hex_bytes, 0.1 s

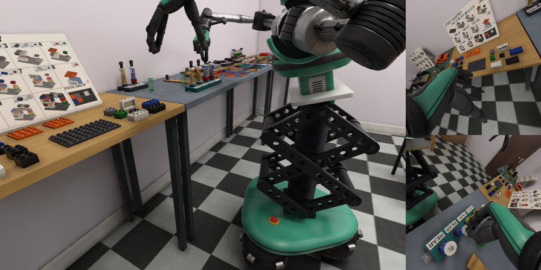R 10 106 1178, 1 100 1, -22 2 -98, 4, tips 14 35 124, 24 52 125, 6 55 125, -10 40 63, -21 39 58. L -55 22 562, 1 100 1, 99 -1 -11, 96, tips 15 12 123, 21 -106 124, 4 -106 125, -13 -107 122, -28 -104 102. Base. Camera 1042, -1 41 91, 100 3 0

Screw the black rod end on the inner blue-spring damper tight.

8008008008057EDA71FFF8008008008008008008008008008017FF7E380080E7E3800800800800800800000800800800800800800800800800800800800800800800800800800
